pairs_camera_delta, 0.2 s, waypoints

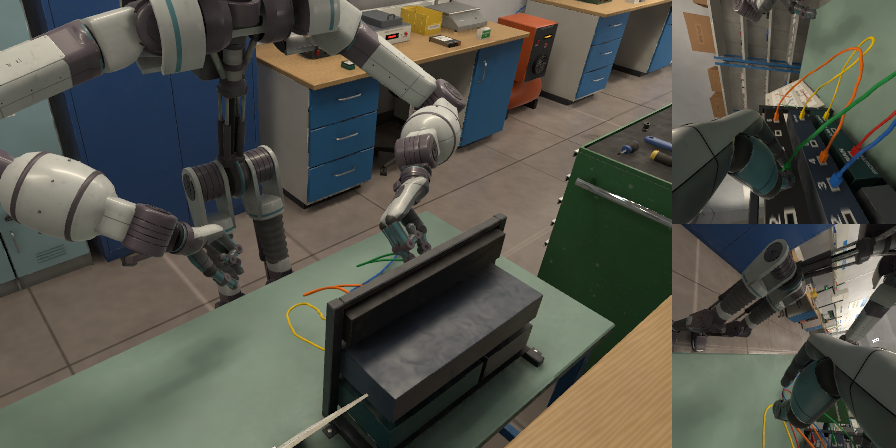R -227 112 1202, 54 73 43, 16 -59 79, 12, tips 21 35 153, 23 81 155, 9 54 93. L 175 73 1129, 41 89 -18, 76 -23 60, 1, tips 23 -43 153, 24 -72 154, 9 -56 79. Base. Camera 1710, 4 -82 -57

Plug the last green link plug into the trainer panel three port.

R: position x=+0 y=+0 z=+0 thumb thumb_x=+0 thumb_y=-1 thumb_z=+0 index index_x=+0 index_y=+1 index_z=+0 middle middle_x=+0 middle_y=+0 middle_z=+0 | L: position x=+2 y=+1 z=-1 rotation rx=+0.0 ry=+0.0 rz=+0.0 grip=-1 thumb thumb_x=+2 thumb_y=-22 thumb_z=-8 index index_x=+4 index_y=+21 index_z=-8 middle middle_x=+0 middle_y=+1 middle_z=+0 | base forward=+0 left=+0 turn_left=+0.0
